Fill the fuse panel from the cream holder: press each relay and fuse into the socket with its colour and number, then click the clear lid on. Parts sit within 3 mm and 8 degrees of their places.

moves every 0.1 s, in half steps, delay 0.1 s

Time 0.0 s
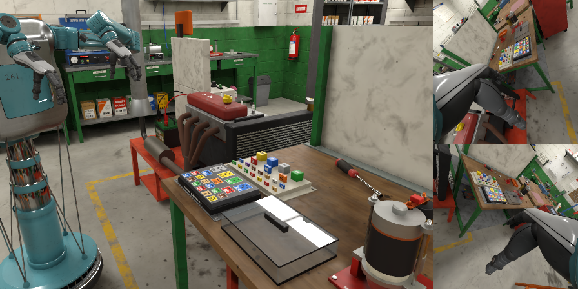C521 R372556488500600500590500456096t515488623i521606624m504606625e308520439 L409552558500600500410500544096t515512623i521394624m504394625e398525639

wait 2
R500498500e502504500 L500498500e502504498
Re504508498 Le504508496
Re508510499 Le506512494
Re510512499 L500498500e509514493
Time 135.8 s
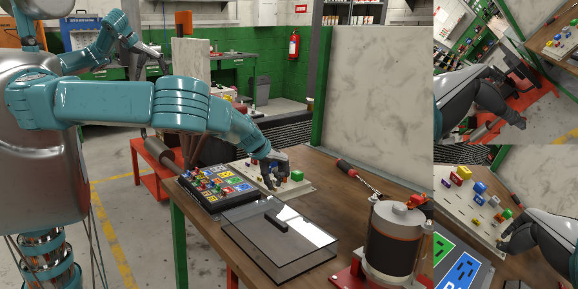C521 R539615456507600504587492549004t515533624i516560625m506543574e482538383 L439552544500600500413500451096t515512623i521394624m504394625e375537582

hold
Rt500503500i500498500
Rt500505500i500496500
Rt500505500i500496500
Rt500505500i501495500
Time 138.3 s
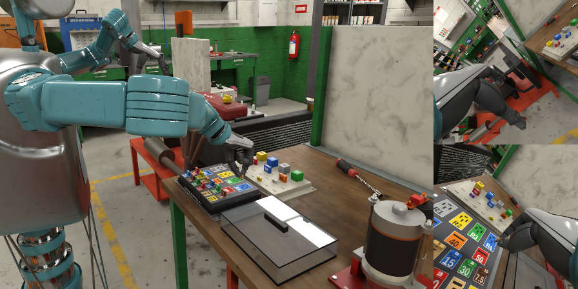C521 R514602451508600504589491545000t515540624i517555625m507545563e476534368 L439552544500600500413500451096t515512623i521394624m504394625e375537582

R411506481500504500500
R425514484500504500500
R445522488498504502500
R470528494
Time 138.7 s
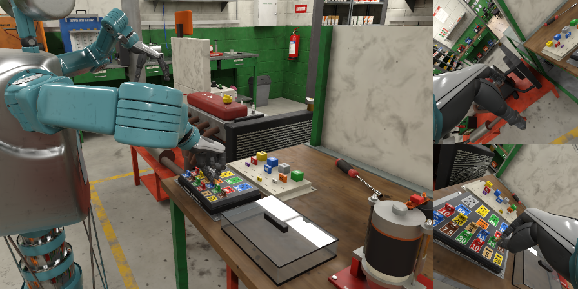C521 R495603447509600504590490542000t515540624i517555625m507545563e473536364 L439552544500600500413500451096t515512623i521394624m504394625e375537582

R490526499
R498520500
R500516500
R502512500
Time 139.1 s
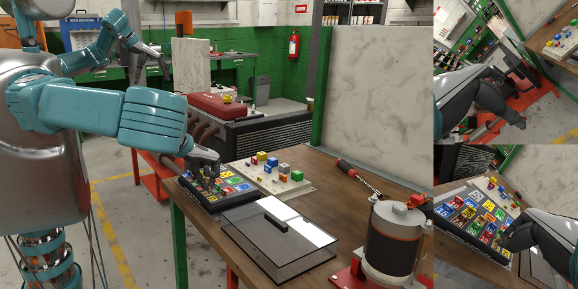C521 R491609446508600503591492541000t515540624i517555625m507545563e474539365 L439552544500600500413500451096t515512623i521394624m504394625e375537582

R500508500
hold
R500506500
hold
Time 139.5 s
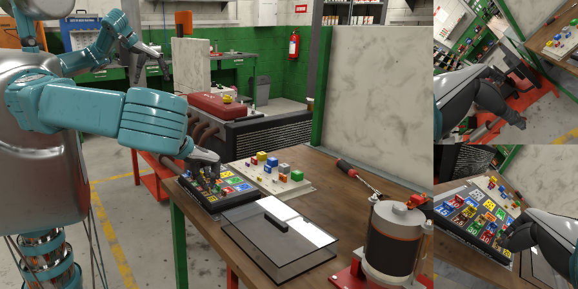C521 R491610446508600503591491541000t515540624i517555625m507545563e474539365 L439552544500600500413500451096t515512623i521394624m504394625e375537582

hold
R498506498t503514495i502485494m500500501
Rt504525489i504475487
R498508496t505531484i506469482
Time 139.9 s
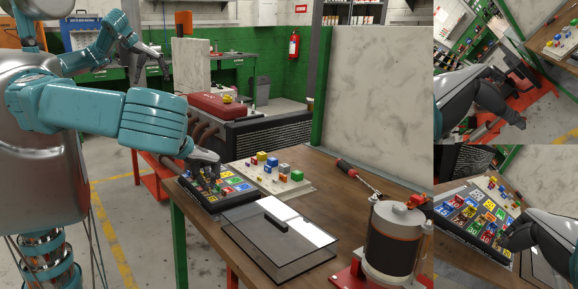C521 R491610446508600503591491541000t515540624i517555625m507545563e474539365 L439552544500600500413500451096t515512623i521394624m504394625e375537582

R500512496i507468482
R498514496
R498516496m500500499
R498518496t506530484i507468481
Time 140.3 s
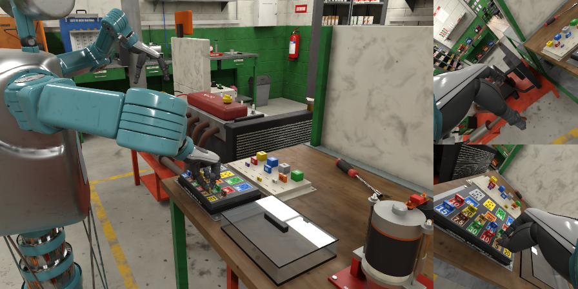C521 R491610446509600504591491541000t515542623i516555625m507545563e474540365 L439552544500600500413500451096t515512623i521394624m504394625e375537582

R498520496
R496520496
R496520496t505530484
R496522496
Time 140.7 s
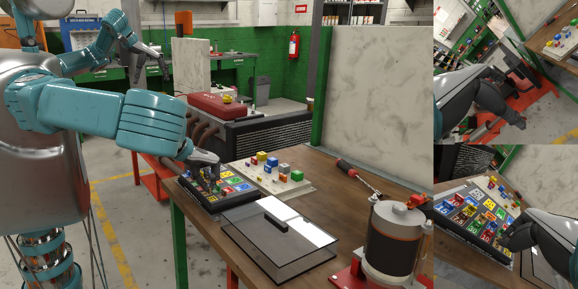C521 R491610446509600504591490541000t515542623i516555625m507545563e474540365 L439552544500600500413500451096t515512623i521394624m504394625e375537582

R496522496e498518496
Re498518498
hold
hold
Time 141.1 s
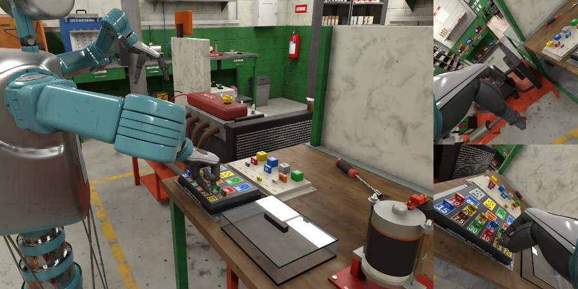C521 R491611446509600504591490541000t514542623i516555625m507545563e473542364 L439552544500600500413500451096t515512623i521394624m504394625e375537582

R498510498t502516494i503482493
R498502500t501500500i500499500
R500502500t500499500i500501500
Rt500499500i500501500
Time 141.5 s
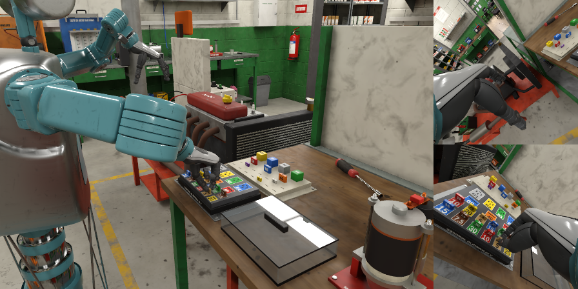C521 R491610446508600504591491541000t514541623i516556626m507545563e473541364 L439553544500600500413500451096t515512623i521394624m504394625e375537582

R500502500500500500500t500499499i500501499
R500500500t500498499i500502499
R500496500500498500500
R500490500t501498500
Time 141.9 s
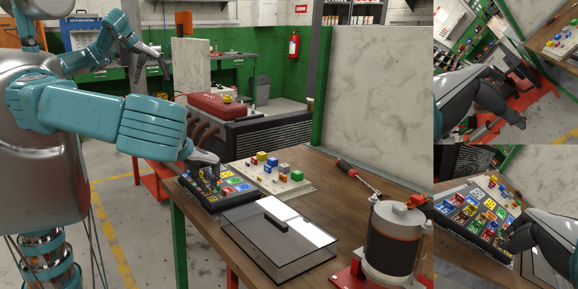C521 R491611446508600503591491541000t514539623i516558625m507545563e474542364 L439552544500600500413500451096t515512623i521394624m504394625e375537582

R504468502500496500500t501497501m500499503
R513446509500496500500t501496502i500501501m500499504
R538440525500496500500m500497506
R565450543500496500500t500498501m500500507e518468529
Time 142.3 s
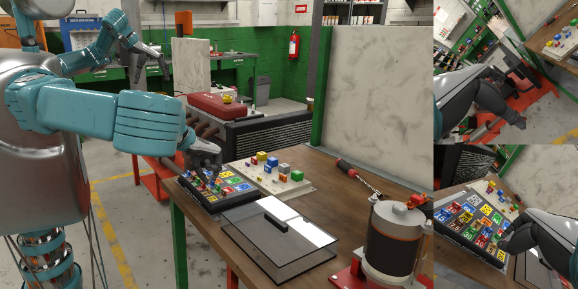C521 R493602447508600504590491544002t515535624i516561625m507544566e473539363 L439552544500600500413500451096t515512623i521394624m504394625e375537582

R582472556500496500500t500499500m500500505e528472550
R590490561500496500500t500499500e532482560
R592500561500496500500m500500502e529488562
R592504559502496498500m500500502
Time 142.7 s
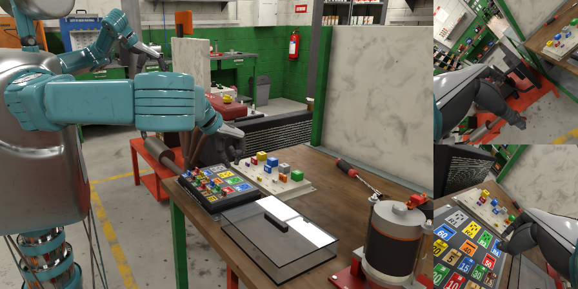C521 R511597459507600504588492546003t515533624i516561626m507543571e478534372 L439552544500600500413500451096t515512623i521394624m504394625e375537582

R584524556502496498500m500500502
R575548550500496500500
R552568534
R527576516m500501501
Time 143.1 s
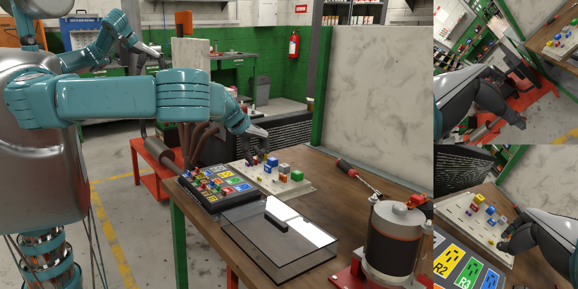C521 R528603470507600504587492549004t515533624i516561626m507543573e483535387 L439552544500600500413500451096t515512623i521394624m504394625e375537582

R508562505
R502540500
R500520500
R500508498
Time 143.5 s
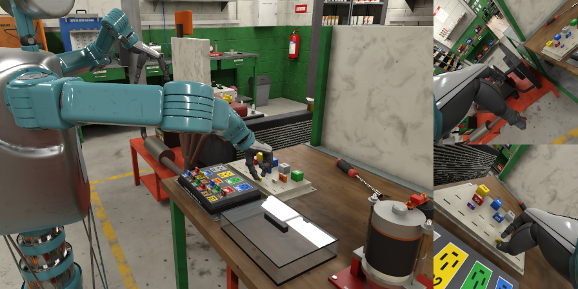C521 R530615472507600504587492549004t515533624i516561626m507544574e485541392 L439552544500600500413500451096t515512623i521394624m504394625e375537582

hold
hold
Rt500503500i500497500
Rt500505500i500495500
Ri500494500
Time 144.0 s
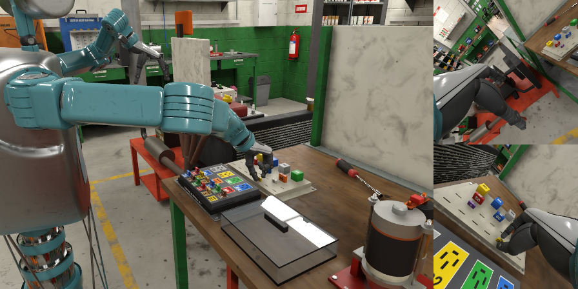C521 R530615471507600504587492549003t515534624i516560626m507544574e485542392 L439552544500600500413500451096t515512623i521394624m504394625e375537582

Rt500504500i500494500
Rt500504500i501494499
Rt501503499i501495498
Rt501508497i502492496m500500497
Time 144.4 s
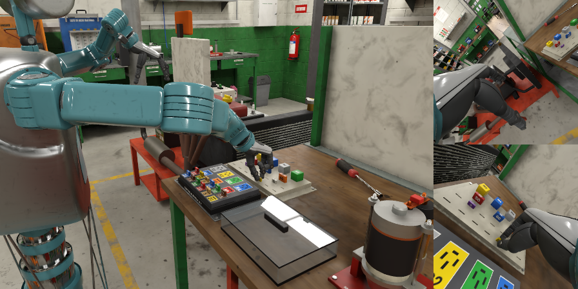C521 R530615471507600504587492549000t515537625i516555626m507544574e485542392 L439552544500600500413500451096t515512623i521394624m504394625e375537582

Rt501513495i502488495
Rt501513495m500500497
Ri502488495m500500497
Ri502487495m500500497
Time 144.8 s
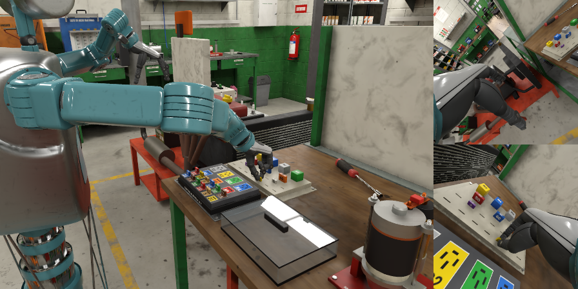C521 R530615471507600504587492549000t515539624i516554625m507544572e485542392 L439552544500600500413500451096t515512623i521394624m504394625e375537582

R500494500m500500497
R500486500
R500480500t502512496m500500497
R498478500
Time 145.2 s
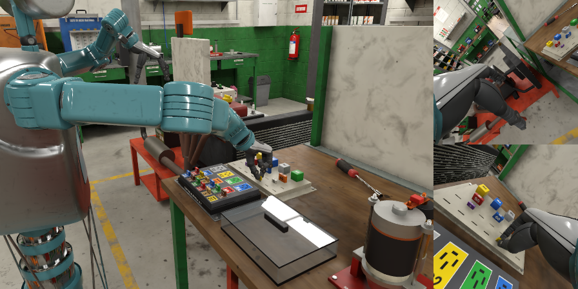C521 R530614471507600504587492549000t515539624i516554625m507544568e484541392 L439552544500600500413500451096t515512623i521394624m504394625e375537582

R494464498
R489450489500502500500m500500497
R468452468500504500500e489470457
R446466448500504500500
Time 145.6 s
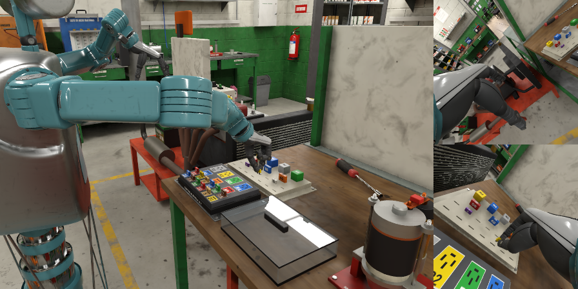C521 R529608471507600504587491549000t515539624i516554625m507544566e484538389 L439552544500600500413500451096t515512623i521394624m504394625e375537582

R432482437500504500500
R429494435500504500500
R429500433500504502500
R429502433498504502500
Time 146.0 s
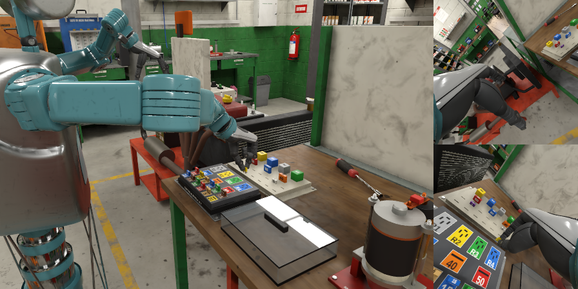C521 R515601458508600505588491546000t515539624i516554625m507544564e479536374 L439552544500600500413500451096t515512623i521394624m504394625e375537582

R431504433498506502500
R432508437
R444520448500504500500
R461528463500504500500
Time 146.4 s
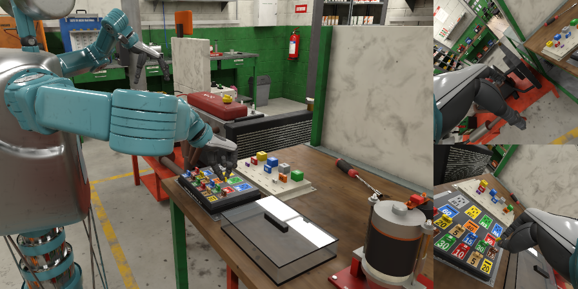C521 R500602444508600504590491543000t515539624i516554625m507544564e470538360 L439552544500600500413500451096t515512623i521394624m504394625e375537582

R479530480
R494526494
R500520500
R500516502e507496509
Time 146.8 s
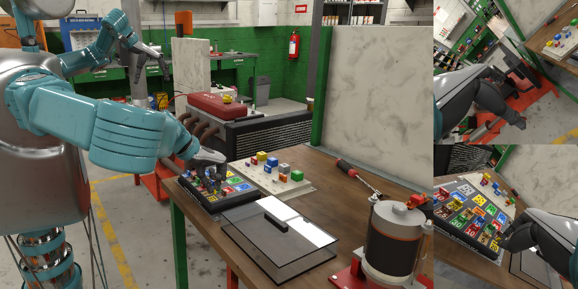C521 R495608438508600504591491541000t515539624i516554625m507544564e467541355 L439552544500600500413500451096t515512623i521394624m504394625e375537582

R500512500
R500508500
R500506498
hold
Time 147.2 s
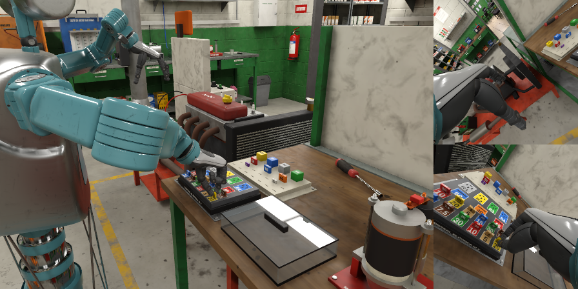C521 R495610439508600504591491541000t515539624i516554625m507544564e468541356 L439552544500600500413500451096t515512623i521394624m504394625e375537582

hold
Rt503516494i503485494m500501500
R500506498t504526488i505475487
R500510498t506533483i507468481
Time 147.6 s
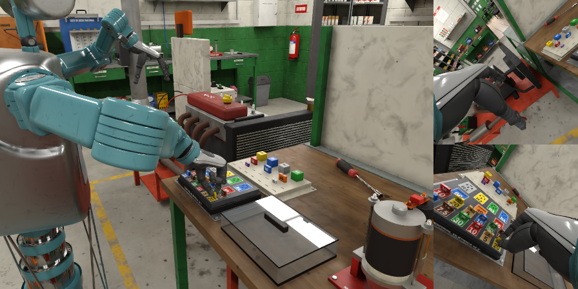C521 R495610439508600504591491541000t515539624i516554625m507544563e468541356 L439552544500600500413500451096t515512623i521394624m504394625e375537582

R498512496t505532483i506467481
R498514496m500500499
R498516496
R498518496
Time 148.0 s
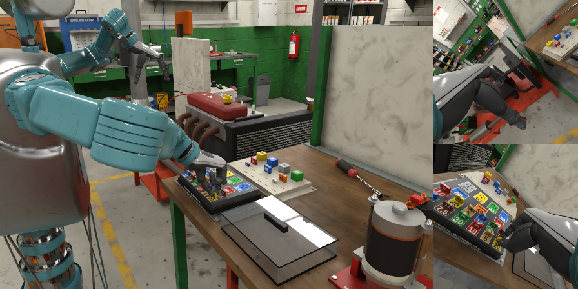C521 R495610439509600504591490541000t515541623i517554625m507545563e468541356 L439552544500600500413500451096t515512623i521394624m504394625e375537582

R496520494
R496520494
R496522496
R496522496t506529485i507466480
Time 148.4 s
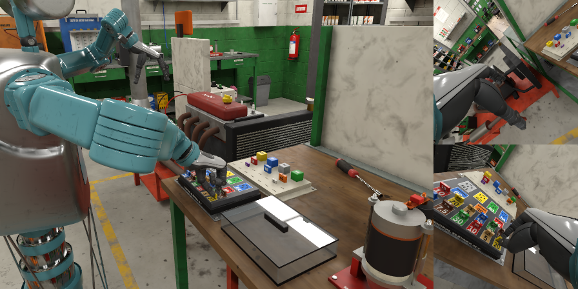C521 R495610438509599505591490541000t515542623i516555626m507545563e467542356 L439552544500600500413500451096t515512623i521394624m504394625e375537582

R494522494t505529485
hold
hold
R498510498t504522489i505473486
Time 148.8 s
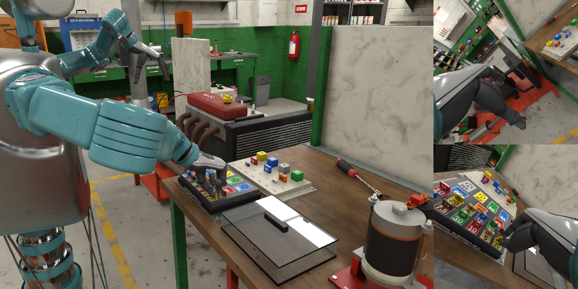C521 R495611438510599505591489541000t514542622i516555626m507545563e467542356 L439552544500600500413500451096t515512623i521394624m504394625e375537582

R498502500t501508497i501490496
R498502500t500499500i500501500
R498502500t500499500
Rt500498500i500501500
